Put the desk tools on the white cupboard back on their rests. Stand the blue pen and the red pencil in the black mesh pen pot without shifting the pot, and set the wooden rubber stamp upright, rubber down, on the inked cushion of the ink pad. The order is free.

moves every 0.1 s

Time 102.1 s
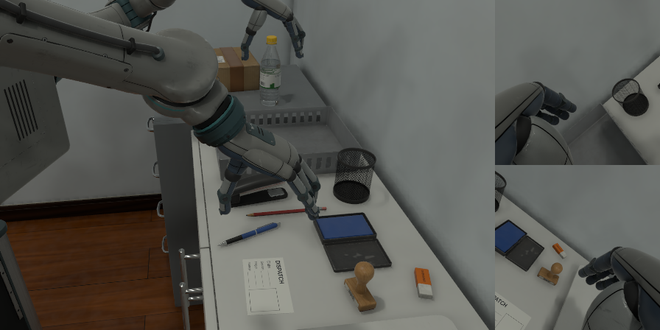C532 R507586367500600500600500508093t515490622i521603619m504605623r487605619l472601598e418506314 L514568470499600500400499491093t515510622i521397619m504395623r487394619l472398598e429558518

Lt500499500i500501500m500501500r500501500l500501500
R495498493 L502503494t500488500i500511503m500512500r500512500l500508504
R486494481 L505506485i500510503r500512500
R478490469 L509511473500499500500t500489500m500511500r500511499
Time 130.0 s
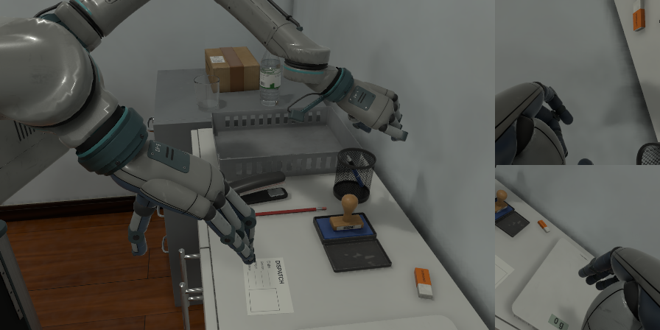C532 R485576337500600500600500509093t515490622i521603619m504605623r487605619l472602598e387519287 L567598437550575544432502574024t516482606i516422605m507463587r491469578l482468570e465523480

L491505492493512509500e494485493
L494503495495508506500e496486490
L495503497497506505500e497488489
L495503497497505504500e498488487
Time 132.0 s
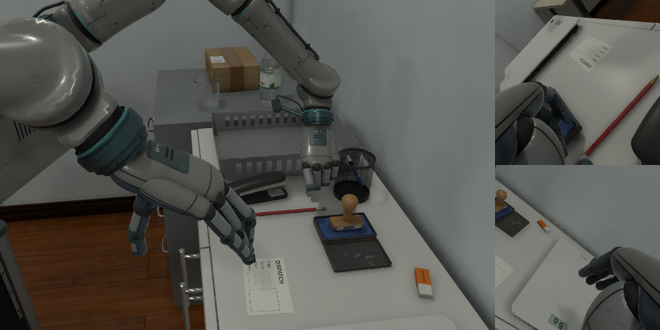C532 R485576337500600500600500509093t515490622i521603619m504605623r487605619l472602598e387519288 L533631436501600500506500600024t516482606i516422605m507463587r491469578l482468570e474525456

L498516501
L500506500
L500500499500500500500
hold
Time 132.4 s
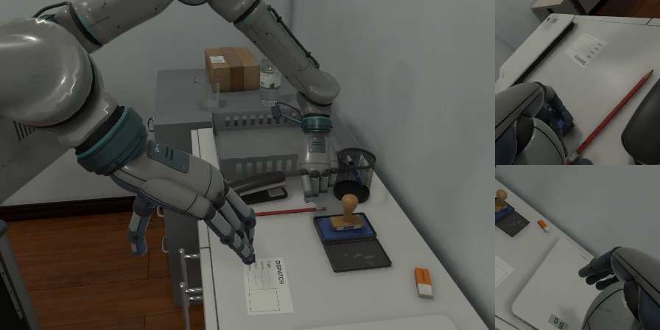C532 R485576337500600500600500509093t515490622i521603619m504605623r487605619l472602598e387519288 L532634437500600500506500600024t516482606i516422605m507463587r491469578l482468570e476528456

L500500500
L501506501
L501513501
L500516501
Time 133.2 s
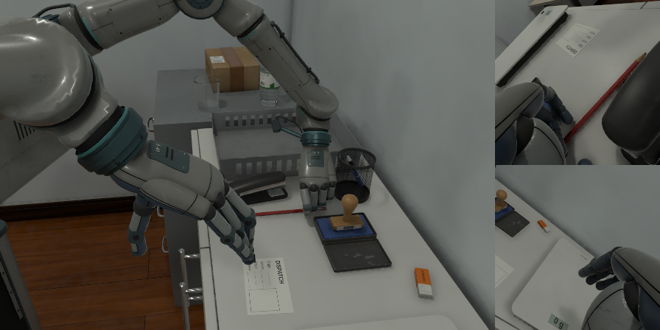C532 R485576337500600500600500509093t515490622i521603619m504605623r487605619l472602598e387519288 L532643437500600500506500600024t516482606i516422605m507463587r491469578l482468570e478534457

L500502500
hold
hold
Lt501491498i501509500
Lt501489498i501512500
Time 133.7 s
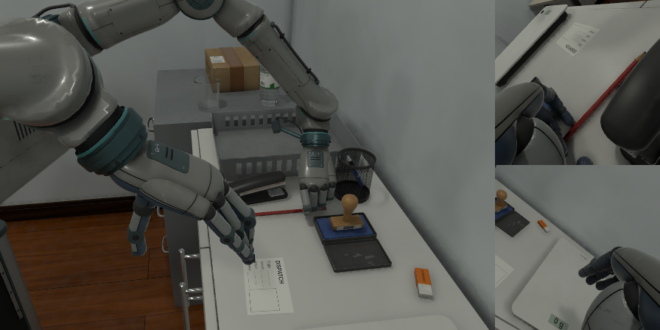C532 R485576337500600500600500509093t515490622i521603619m504605623r487605619l472602598e387519288 L532643437500600500506500600017t517477605i517427605m507463587r491469578l482468570e478534457

Lt501490498i502512500
Lt500493499i500505500
Lt500497500i500502500
Lt500504500i501503499m500501499r500500498l501500499
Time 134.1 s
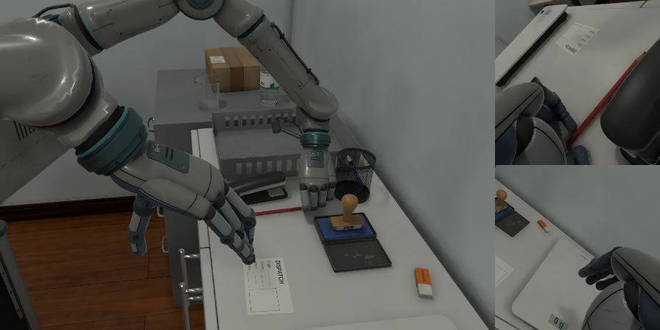C532 R485576337500600500600500509093t515490622i521603619m504605623r487605619l472602598e387519288 L532643437500600500506500600005t517469604i518435605m507463587r491469578l482468570e478534457

Lt500504500i500502500m499500500r500500499l500500501
Lt500498500
Lm500500501
Lt500498500i500501500
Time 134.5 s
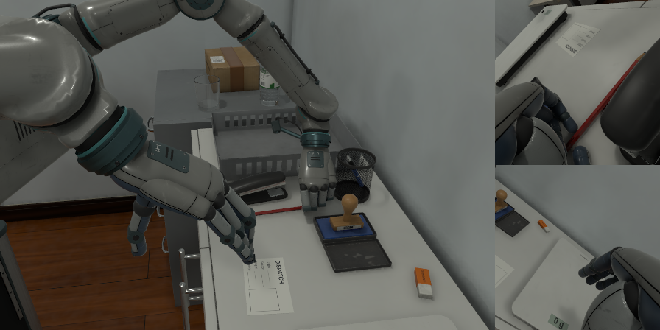C532 R485576337500600500600500509093t515490622i521603619m504605623r487605619l472602598e387519288 L532643437500600500506500600004t517469604i518436605m506464587r491469578l481468570e478534457

L500501500t501499498i501504498m500501499r500500498l501500499
Lt500500499i500501499m500499500r499500500l501499500
L500502500t500499500i500499500m500499500r500500501
Lr500500501
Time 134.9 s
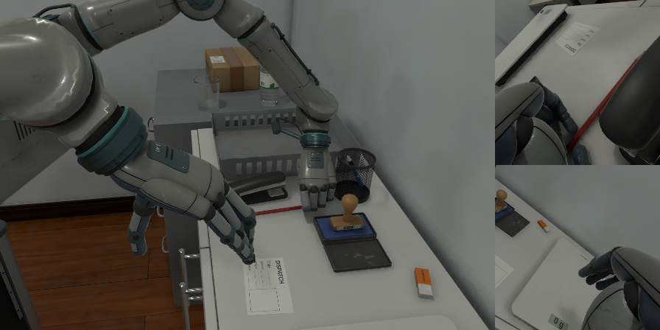C532 R485576337500600500600500509093t515490622i521603619m504605623r487605619l472602598e387519288 L532643437500600500506500600002t518468604i519438604m506463587r491469579l482467570e479535457

L500502500
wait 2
Li499498502r500500499
hold
L500502500501498500500
L500502501501496500500i499497502
hold
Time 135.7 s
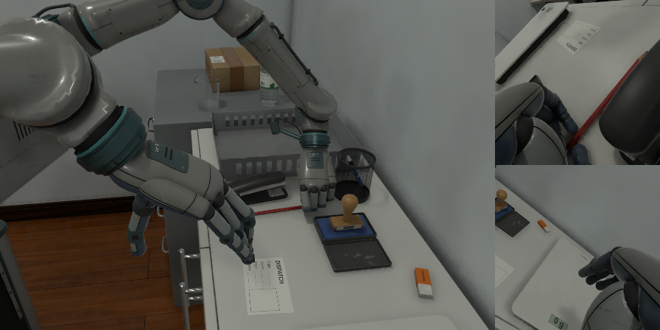C532 R485576337500600500600500509093t515490622i521603619m504605623r487605619l472602598e387519288 L532643437500600500503500600002t518468604i518438604m506463587r491468578l482467570e478534457

hold
Li499497502
Li499497503
Lt500495500i500503501
L501501500i501504500
Li501504499
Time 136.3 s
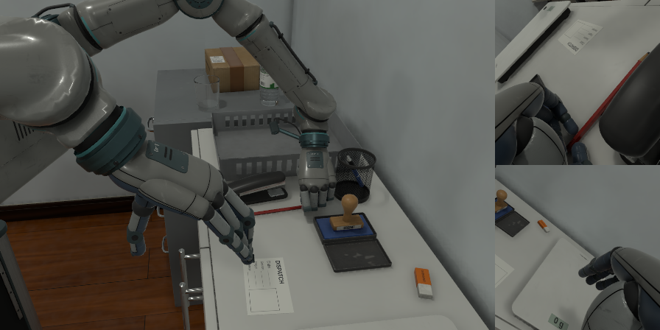C532 R485576337500600500600500509093t515490622i521603619m504605623r487605619l472602598e387519288 L532643437500600500503500600000t518464604i519440604m506463587r491468578l482467570e478534457

Lt500498500i501505499
Lt500498500i500504499
Li500504499
L499501500t500501499i500501499m500501499
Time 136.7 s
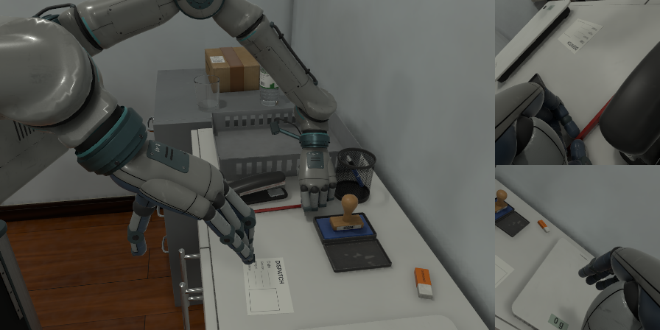C532 R485576337500600500600500509093t515490622i521603619m504605623r487605619l472602598e387519288 L533643437500600501503499600000t517462604i519444603m506463587r491468578l482467570e478534457

Lt501499498i501502498m500502496r500501496l501501497
L500501500m500502496l501501496
Lt500496499i500503499m500502496r500501496
Li500503499m500502496r500501496l501501496
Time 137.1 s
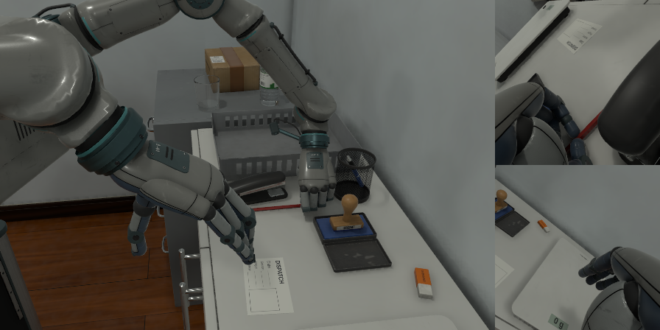C532 R485576337500600500600500509093t515490622i521603619m504605623r487605619l472602598e387519288 L532644437500600501503499600000t518462603i520445602m506465583r491469575l482468566e478534457

L500501500m500501496r500501496l501500496
Lt500497499m500501496r500501496l501500496
Li501503499m500501496r500501496l501500497
Lm500501496r500501496l501500497
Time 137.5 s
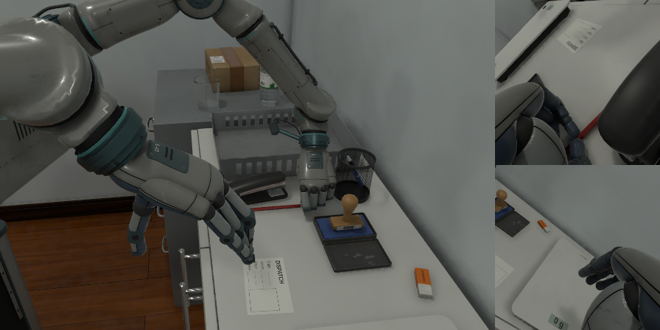C532 R485576337500600500600500509093t515490622i521603619m504605623r487605619l472602598e387519288 L532643437500600501503499600000t518461603i520445603m507467578r492471570l483469561e478534457

hold
Lm500500497r500500497
hold
hold
L500497500r500500497
